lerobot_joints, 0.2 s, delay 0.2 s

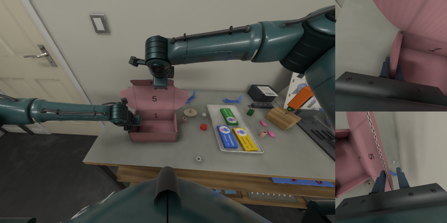R joints 112 11 -102 95 66 -77 0, 553 23 253, 71 0 -71, 71 -1 71, 30. L joints 90 44 -112 113 49 -63 84, 498 170 28, 50 -1 -87, -1 -100 0, 9. Torso joints 331. Base. Head 0 43. Camera 112 0 484, 73 0 -68, 0 -100 0
{"right_j1.pos": 112.2, "right_j2.pos": 10.6, "right_j3.pos": -101.9, "right_j4.pos": 94.7, "right_j5.pos": 65.7, "right_j6.pos": -76.8, "right_j7.pos": -0.2, "right_grip.pos": 27, "left_j1.pos": 89.7, "left_j2.pos": 43.8, "left_j3.pos": -112.5, "left_j4.pos": 113.3, "left_j5.pos": 48.6, "left_j6.pos": -62.5, "left_j7.pos": 84.2, "left_grip.pos": 8, "t1.pos": 331.2, "forward.pos": 0.0, "left.pos": 0.0, "turn_left.pos": 0.0, "pan.pos": 0.0, "tilt.pos": 43.1}

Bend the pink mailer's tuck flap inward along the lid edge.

{"right_j1.pos": 113.4, "right_j2.pos": 11.0, "right_j3.pos": -100.9, "right_j4.pos": 96.4, "right_j5.pos": 66.6, "right_j6.pos": -78.4, "right_j7.pos": 0.5, "right_grip.pos": 27, "left_j1.pos": 89.5, "left_j2.pos": 43.7, "left_j3.pos": -112.6, "left_j4.pos": 112.8, "left_j5.pos": 48.9, "left_j6.pos": -62.2, "left_j7.pos": 84.1, "left_grip.pos": 0, "t1.pos": 331.1, "forward.pos": 0.0, "left.pos": 0.1, "turn_left.pos": 0.0, "pan.pos": 0.1, "tilt.pos": 43.0}
